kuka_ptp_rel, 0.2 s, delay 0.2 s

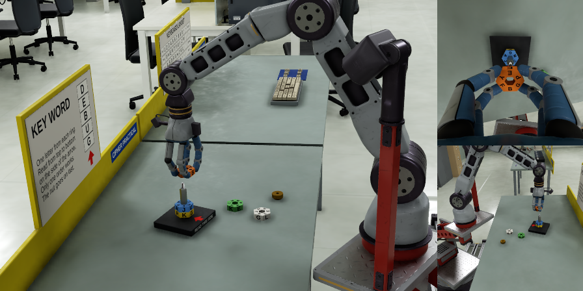R joints -24 24 98 0 59 100, 788 220 163, -1 -1 -100, 24 -97 0, 26, tips 18 -21 146, 18 21 147, -18 21 146, -18 -22 146. Torso joints 388. Base. Camera -368 1360 883, 62 -69 -38, -75 -66 -5

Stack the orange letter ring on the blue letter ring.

PTP_REL {A1 0.12, A2 0.79, A3 -0.23, A4 0.00, A5 -0.54, A6 0.40}
GRIP(10.3)
